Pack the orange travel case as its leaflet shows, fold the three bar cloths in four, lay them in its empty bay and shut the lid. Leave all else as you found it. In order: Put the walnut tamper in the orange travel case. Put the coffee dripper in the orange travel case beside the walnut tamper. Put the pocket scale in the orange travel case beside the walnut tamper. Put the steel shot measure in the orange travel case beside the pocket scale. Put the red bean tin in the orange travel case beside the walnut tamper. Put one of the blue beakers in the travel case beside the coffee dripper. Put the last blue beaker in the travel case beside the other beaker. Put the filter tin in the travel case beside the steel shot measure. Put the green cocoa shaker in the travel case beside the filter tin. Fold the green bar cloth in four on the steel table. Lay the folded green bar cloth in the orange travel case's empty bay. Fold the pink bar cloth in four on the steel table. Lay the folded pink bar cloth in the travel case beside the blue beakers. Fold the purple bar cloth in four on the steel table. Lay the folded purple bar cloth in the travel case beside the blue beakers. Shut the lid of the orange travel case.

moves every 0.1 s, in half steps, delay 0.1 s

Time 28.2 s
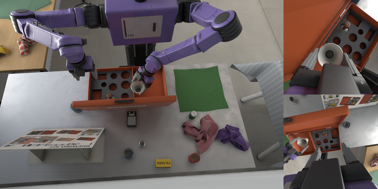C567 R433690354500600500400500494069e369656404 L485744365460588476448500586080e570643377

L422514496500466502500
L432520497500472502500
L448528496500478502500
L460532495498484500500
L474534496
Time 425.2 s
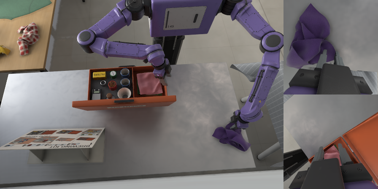C567 R529732370536592485461500408048e430689403 L626777317500600497509503600027e647682390

L500508500
L500510500
L500510500
hold
L500508500
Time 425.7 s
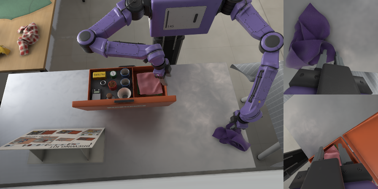C567 R529732370536592485461500408048e430689403 L626778317500600497509503600027e647683390

L500508500500500500500
hold
L500508500500500500495
L500508498
L500508496500500500495
hold
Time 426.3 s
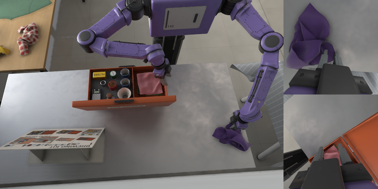C567 R529732370536592485461500408048e430689403 L626778317500600497509503600017e646683390

L500506496500500500494
L500508496
L500508496500500502497
L500508496
L500508496500500500497
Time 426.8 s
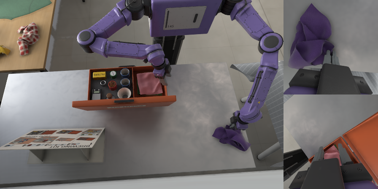C567 R529732370536592485461500408048e430689403 L626778316500600497509503600006e646683389

L500508496
L500508496
hold
L500510498502500502497
hold
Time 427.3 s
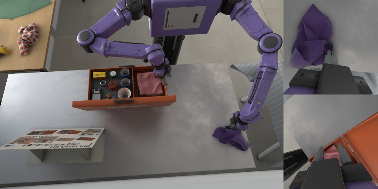C567 R529732370536592485461500408048e430689403 L626778315501600496509504600003e645684389

hold
hold
L500498500
L498494502502502500500
L496482502
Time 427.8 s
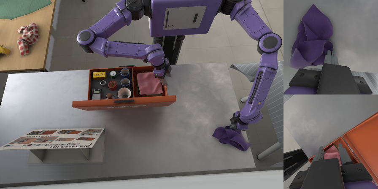C567 R529732370536592485461500408048e430689403 L626777315500600497509503600003e645684389

L494470504502502500500
L490452505502504498500
L488442505502504498500
L483434507502506500500
L481428507502508500500
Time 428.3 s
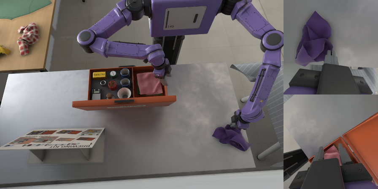C567 R529732370536592485461500408048e430689403 L623768316500600498511502599003e646678390

L477422508500510500500
L473416510498512500500e517460511
L469410512496512500500
L467406512494514502500
L465406513494516502500
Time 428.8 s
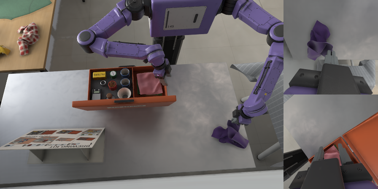C567 R529732370536592485461500408048e430689403 L618751318500600496519504598003e650668393

L465406513494516502500
L465406515492516501500
L465404517492516501500
L462406519490518501500e514460523
L462406521492520499500e512464523
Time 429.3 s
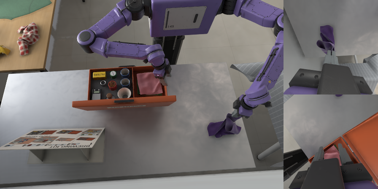C567 R529732370536592485461500408048e430689403 L611732321498600490530510595003e653658397

L460408523490520501500
L460408525490520501500
L458410527490522501500
L458410529490522501500
L458410529490522501500
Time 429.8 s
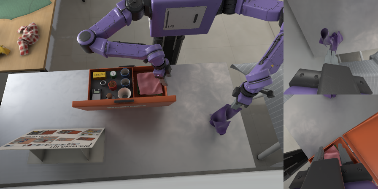C567 R529732370536592485461500408048e430689403 L602713326496599483544517588003e655650402

L460410529488522501500e506472523
L460410529488522501500e504474520
L460412531488522501500e504476520
L459414533490522501500
L459418535490522501500
